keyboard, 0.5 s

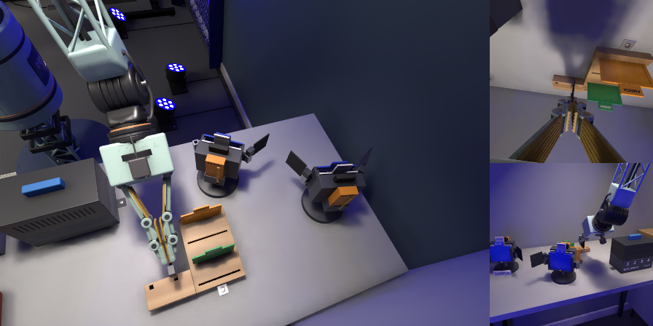R -107 605 130, 28 59 -76, 94 0 34, 2. Camera 714, 8 86 50, 100 -10 0

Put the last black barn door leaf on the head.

> r98 w18 x2
